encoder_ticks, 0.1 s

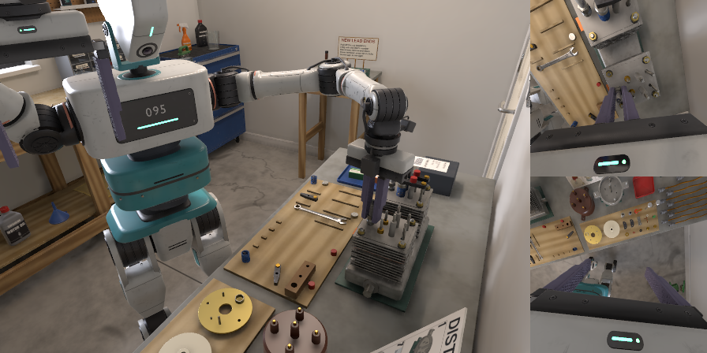R joints 151 28 -122 75 -41 107 -140, 420 -200 461, 0 0 -100, 0 -100 0, 128. L joints 99 48 -95 76 -84 94 -50, 543 330 172, 0 0 -100, 98 19 0, 15. Torso joints 390. Base. Camera 953 -205 652, -73 46 -50, 55 83 -5
3771,2365,665,2906,1586,3264,453,128,3179,2590,970,2918,1088,3113,1477,15,390,0,0,2048

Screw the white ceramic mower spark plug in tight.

3771,2364,666,2904,1586,3265,452,128,3187,2589,959,2918,1094,3110,1153,12,389,0,0,2048
